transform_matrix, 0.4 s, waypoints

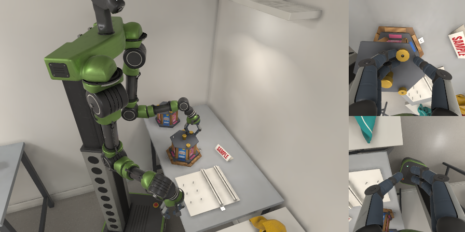R 341 -369 1057, -10 -4 -99, -90 -42 11, 16, tips 0 -17 145, 12 16 146, -12 16 147. L 418 250 1011, 0 0 -100, 99 -16 0, 30, tips 0 22 145, 12 -28 148, -12 -22 147. Base. Camera 400 -908 2020, -7 80 -60, 100 10 1
right matrix: 0.423 -0.900 -0.102 0.341 -0.906 -0.421 -0.040 -0.369 -0.007 0.109 -0.994 1.057; gripper: 0.016; thumb: 0.000 -0.017 0.145; index: 0.012 0.016 0.146; middle: -0.012 0.016 0.147
left matrix: 0.160 0.987 -0.004 0.418 0.987 -0.160 -0.002 0.250 -0.003 -0.004 -1.000 1.011; gripper: 0.030; thumb: 0.000 0.022 0.145; index: 0.012 -0.028 0.148; middle: -0.012 -0.022 0.147
base: 0.000 0.000 0.000

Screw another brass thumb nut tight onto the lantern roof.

right matrix: 0.415 -0.905 -0.092 0.341 -0.910 -0.413 -0.043 -0.368 0.001 0.101 -0.995 1.057
left matrix: 0.118 0.993 0.004 0.402 0.993 -0.118 -0.006 0.268 -0.005 0.005 -1.000 1.009; gripper: 0.027; thumb: 0.000 0.023 0.145; index: 0.012 -0.021 0.147; middle: -0.012 -0.021 0.146
